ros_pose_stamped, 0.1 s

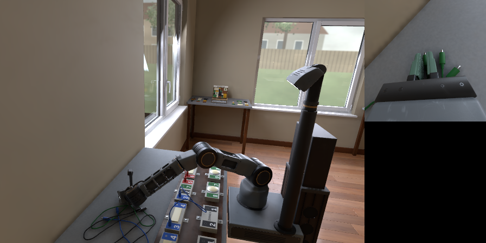R 694 151 10, 60 -64 -48, -73 -68 0, 11. Base. Camera 259 1029 677, 17 -94 -29, -98 -19 4
pose: {position: {x: 0.6939, y: 0.1513, z: 0.0104}, orientation: {x: 0.788, y: -0.342, z: 0.470, w: 0.204}}
gripper: {position: 0.0115}
base: {forward: 0.0000, left: 0.0000, turn_left: 0.000}

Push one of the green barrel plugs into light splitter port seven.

pose: {position: {x: 0.6947, y: 0.1503, z: 0.0103}, orientation: {x: 0.789, y: -0.340, z: 0.469, w: 0.204}}
gripper: {position: 0.0000}
